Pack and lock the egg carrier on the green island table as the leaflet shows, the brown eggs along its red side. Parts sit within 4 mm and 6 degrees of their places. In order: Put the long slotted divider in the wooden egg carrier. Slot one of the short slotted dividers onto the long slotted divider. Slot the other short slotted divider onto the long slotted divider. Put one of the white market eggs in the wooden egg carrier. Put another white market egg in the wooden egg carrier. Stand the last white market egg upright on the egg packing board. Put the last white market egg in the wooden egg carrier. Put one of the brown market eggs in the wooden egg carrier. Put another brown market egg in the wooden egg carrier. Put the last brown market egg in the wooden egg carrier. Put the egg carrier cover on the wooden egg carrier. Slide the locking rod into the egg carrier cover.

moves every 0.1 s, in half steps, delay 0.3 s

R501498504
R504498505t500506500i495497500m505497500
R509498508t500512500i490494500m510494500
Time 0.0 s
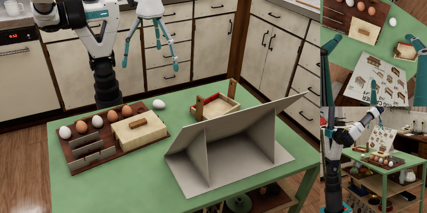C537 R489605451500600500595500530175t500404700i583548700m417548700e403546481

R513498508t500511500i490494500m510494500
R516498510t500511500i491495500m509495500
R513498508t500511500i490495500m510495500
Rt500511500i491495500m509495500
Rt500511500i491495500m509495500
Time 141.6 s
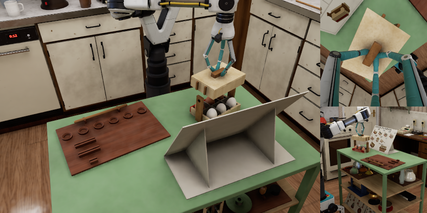C537 R551637481499600500441500580015t500479699i505510696m496510695e464567496

hold
R501498502499500498500
R501502504497502497500
R499510504494502496500
R499518504
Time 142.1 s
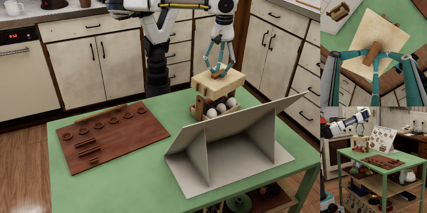C537 R551637481500600500441500580015t500479699i505510696m496510695e463567496

R501528502
R501536502
R501544502
R501552504
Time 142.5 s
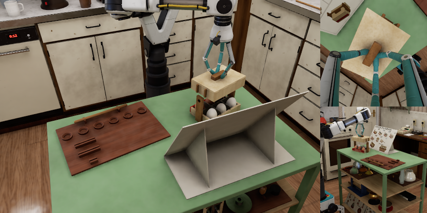C537 R551639481502600498441503581015t500479699i505510696m496510695e462567495

R501548504
R501538504
R501522502
hold
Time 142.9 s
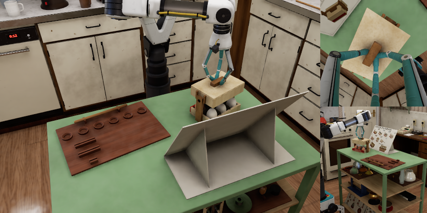C537 R551647481502600498441503581015t500479699i505510696m496510695e461571494

hold
R501498504
hold
hold
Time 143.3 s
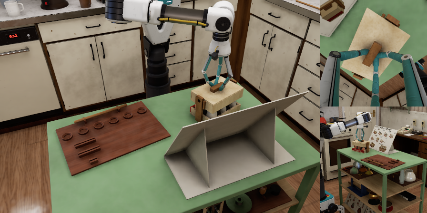C537 R551653481502600498441503581015t500479699i505510696m496510695e462574493

Ri483479489m517479488
R501498504
R501508504
R499520503e501508497
R499532503e499514496
R499538503500502500500e503518495
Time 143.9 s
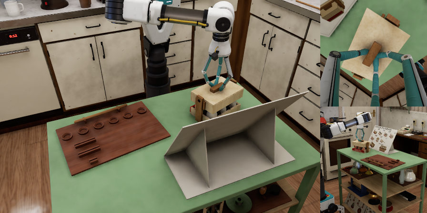C537 R551653481502600498441503581015t500479699i505510696m496510695e462574493

R501534504
R501526504
R501512504
hold
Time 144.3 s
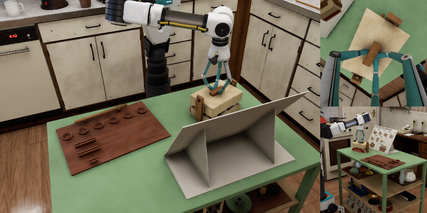C537 R551659481502600498442503581015t500479699i505510696m497510695e462575493

hold
R501498502
hold
R501498502t500522493i486486493m514486492
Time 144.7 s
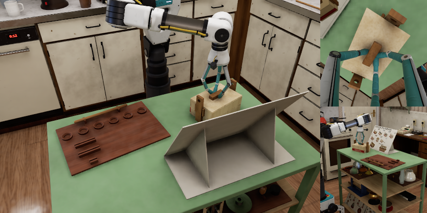C537 R551662481502600498442503581015t500479699i505510696m496510695e462577492

Rt500508498i496494498m504494498
Rt500499500i501500500m499500500
Rt500499500i501500500m499500500
Rt500499500i501500500m499500500
Rt500498500i502500500m498500500
Rt500495500i508503501m492503501
Rt500494500i515504502m484504502
Rt500497500i513502502m486502503
Rt500501500i508500502m491500502
R501496504i504500501
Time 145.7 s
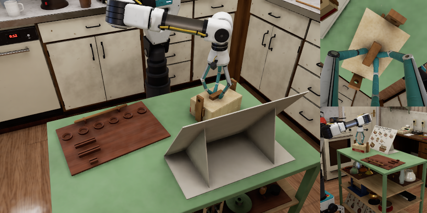C537 R551662481502600498442503581024t500474699i510512697m492512696e462577492

R501488502i504500501m497500501
R499476503500498500500i504500501m498500501
R484454503500496500500i501500501
R463442503500492500500i499500500
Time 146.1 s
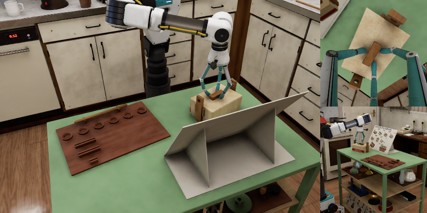C537 R551662481502600498442503581040t500472699i522514699m478514699e462577492

R430456504501484502500
R401480505501476502500
R382500504501472502500
R375506504501470502500
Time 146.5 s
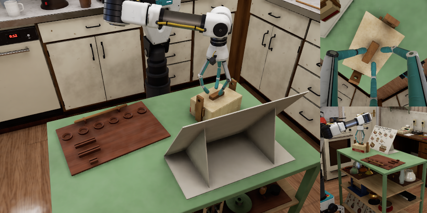C537 R549656481502600498440503580043t500473699i524514700m476514700e459574493

R375508504501470502500e379510516
R375508504501470502500
R377508504501470502500
R375510504501470504500
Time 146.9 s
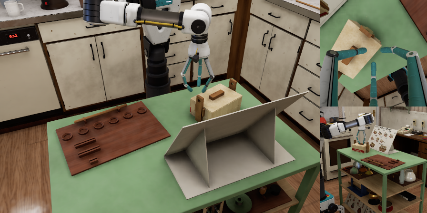C537 R529654481502600498428503570042t500473699i524514699m476514700e439575493

R375510504501472504500
R375508504501472504500
R375508504501472502500
R377508504501470502500
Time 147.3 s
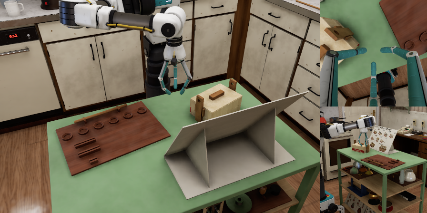C537 R504657482502600498415502553042t500473699i524514699m476514700e413579500

R377508504501470502500
R378508506501470502500
R375508504501470502500
R375510504501470502500
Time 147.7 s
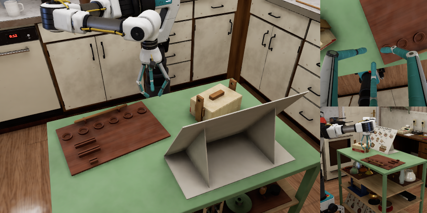C537 R484658482501600499408502539042t500473699i524514699m476514700e397584507

R375510504501470504500
R380514505501472504500
R403532504501478502500
R432548503501484502500
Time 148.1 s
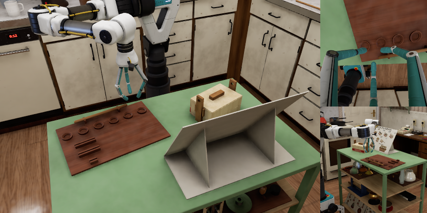C537 R461660482501600499402502521042t500473699i524514699m476514700e380591521

R463550503
R486538502
R499520503
hold
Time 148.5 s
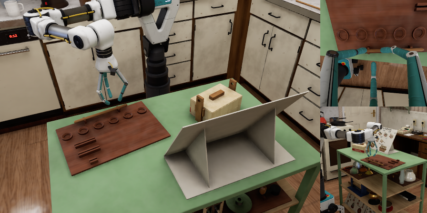C537 R443666482501600500400501506042t500473699i524514699m476514700e370598534

hold
hold
R501504502t500502500i498499500m503499500
R501510502t500504500i496498500m505497500
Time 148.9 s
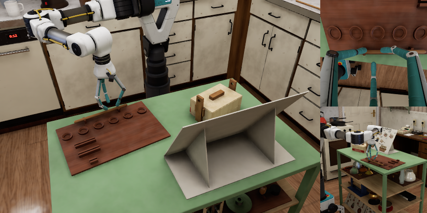C537 R440671482500600500400500505042t500473699i524514699m476514700e369599535

R501522504t500504500i496498500
R503528503t500499500i499500500m501499500
R503526503t500505499i493496498m507496498
R503518501t500502500i499499500m501499500
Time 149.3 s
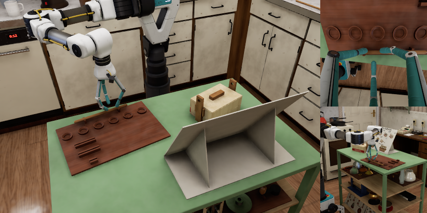C537 R440673482500600500400500505034t500476699i520512699m480511700e369599535

R501510502t500503500i496497499m505497499
Rt500499501i502501501m497502501
hold
Rm497502501
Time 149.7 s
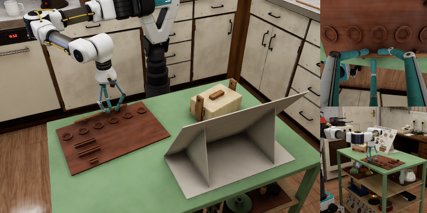C537 R441677482500600500400500505027t500479699i517510699m484509699e369600535

hold
Ri497498500m506497501
Rt500505500m505497501
Rt500506500m506496500
Ri499500500m508495499
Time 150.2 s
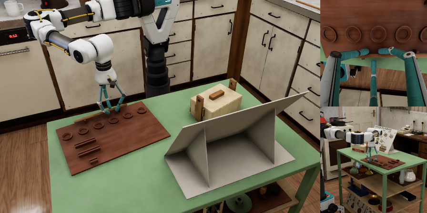C537 R441678482500600500400500505029t500479699i518510699m481511700e369600535

Rm508496499
Rm508495499
Rt500501500i499500500m509495498
Rt500500499i498501500
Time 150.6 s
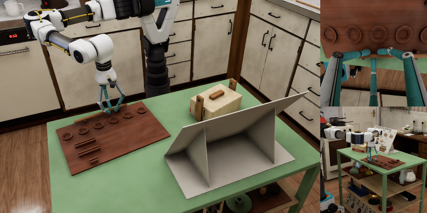C537 R441678482500600500400500505019t500483700i516509699m488507700e369600535

Rt500500499i497501500
Rt500500499
Ri496502500
hold
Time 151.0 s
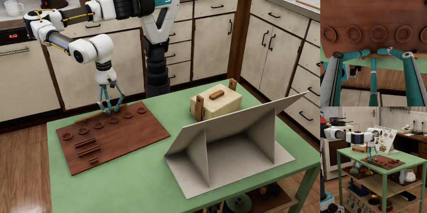C537 R441678482500600500400500505019t500483700i516509700m490506701e369600535

hold
R501484504
R503468503
R509440503
R521418506500498500500
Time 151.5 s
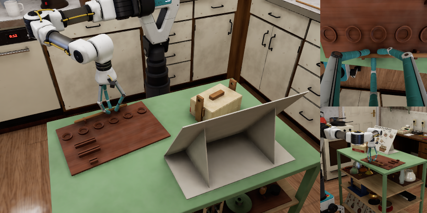C537 R441678482500600500400500505019t500482699i516509700m490506702e369600535

R549410514
R580418520
R607438526500498500500
R623456530500496500500e565458420
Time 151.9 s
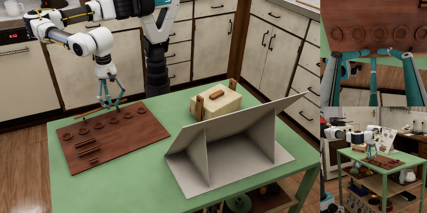C537 R442669483500600500400500505019t500482699i516509700m489506702e369599534

R628470532
R630472532500496500500
R630474532
R630474532500496500500
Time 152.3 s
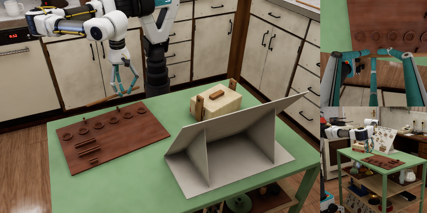C537 R459658486500600500400500503019t500482699i516509700m489506702e378593523

R628476532e599462437
R628476532500496500500
R628474532
R630474532499496498500
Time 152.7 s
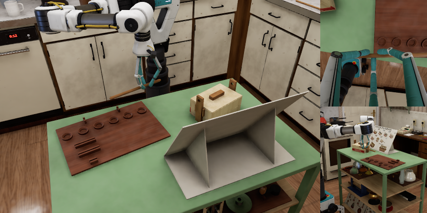C537 R482653492499600500400499501019t500482699i516509700m489506702e396585508

R630476532
R630476532499496498500e617476471
R628474532e620470480
R629474534499496498500
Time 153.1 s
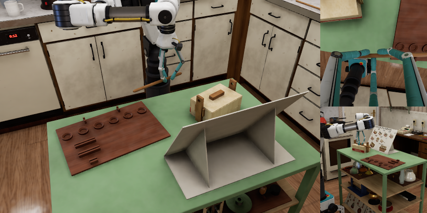C537 R505649497499600500400499499019t500482699i516509700m489506702e417578498

R630474532
R630476532499496498500
R630474532
R628474532499496498500
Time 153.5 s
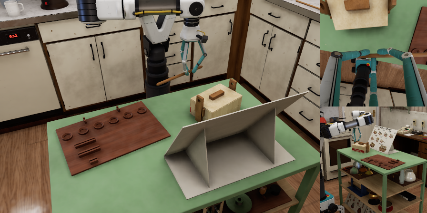C537 R528645502499600500400499497019t500482699i516509700m489506702e441573494

R628474532e622486522
R628476532499496498500e619488531
R628476532
R628474532499496498500
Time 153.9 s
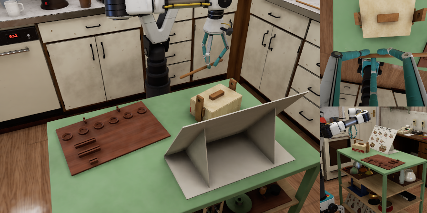C537 R551641508499600500400499495019t500482699i516509700m489506702e464570495

R628474532
R628478532499496498500
R630488532497496499500
R624506532
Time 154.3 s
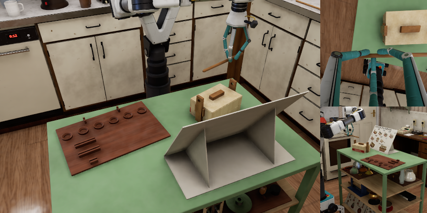C537 R575637513499600500400499493019t500482699i516509700m489506702e487568502

R605544527497498499500
R580580520
R545602511
R520600504
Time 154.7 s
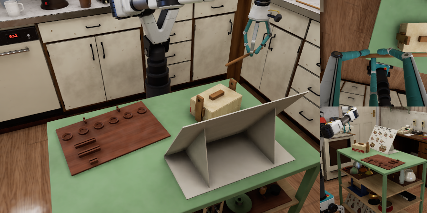C537 R598634518499600501400499490019t500482699i516509700m489506702e509570514

R505578503
R499552503
R497526503
hold
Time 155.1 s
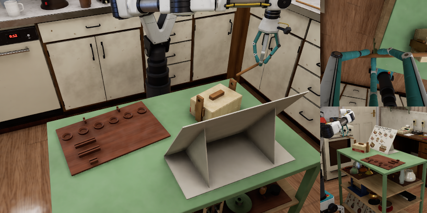C537 R609652521499600500401499490019t500482699i516509700m489506702e519582519

hold
hold
hold
hold
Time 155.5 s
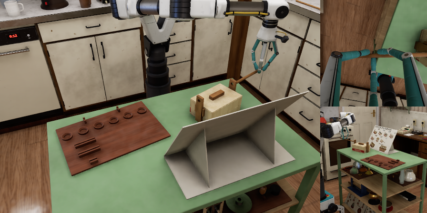C537 R608658521500600500401500490019t500482699i516509700m489506702e519583519

hold
R499498503
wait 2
R493498498499498503500
R490498495497498505500
R487498492496500506500
R484498490
R479496488
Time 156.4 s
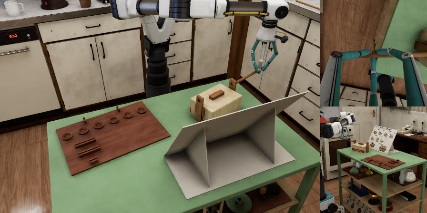C537 R607658520499600499401499489019t500482699i516509700m489506702e519583519

R476496485498500501500
R470498480
R463498476
R452498469
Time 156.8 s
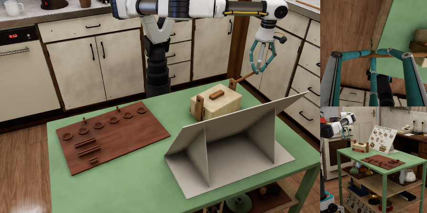C537 R605658518497600498401497490019t500482699i516509700m489506702e518583518

R444498461
R440498458501500502500
R438498459e445490465
R438498459
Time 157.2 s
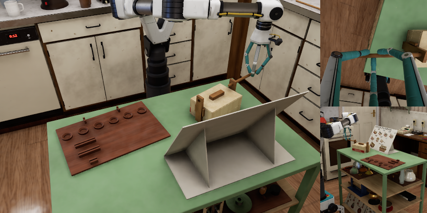C537 R598658513497600497401497490019t500482699i516509700m489506702e511581512

R441496460
R452498469
R465498477
R482498489
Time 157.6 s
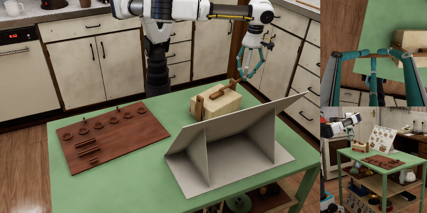C537 R587658505497600497401496489019t500482699i516509700m489506702e501579505

hold
hold
hold
hold
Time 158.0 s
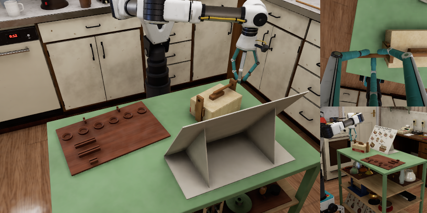C537 R581657501497600498401496490019t500482699i516509700m489506702e494579502

hold
hold
R503498501
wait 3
Ri500500499m506497498
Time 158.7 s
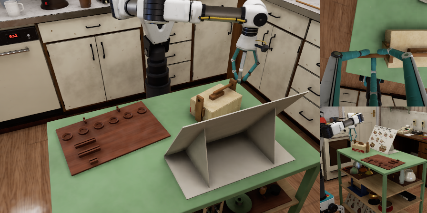C537 R581657500496600498401496490019t500482699i516509700m489506702e494579502

Ri500500499m502499499
Rt500499500i500501500m499500500
Rt500498500i501501501m499501500
Rt500497500i502502501m499501500
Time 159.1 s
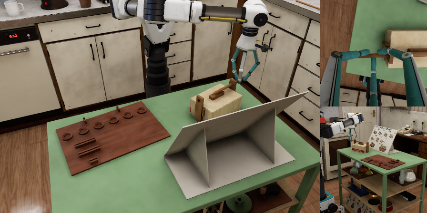C537 R581657500496600498401496490020t500482699i516508699m489506702e494579502

R501498504t500497500i502502500m498501500
R507498502t500497500i503502500m497502500
R516498505i501501500m495503499
R533498517t500501500i500500499m494504498
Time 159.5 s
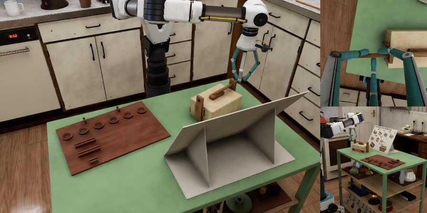C537 R581657500496600498401496490024t500479699i518510700m488507702e494579502

R548498533m496502498
R566498550
R575498558
R570500553
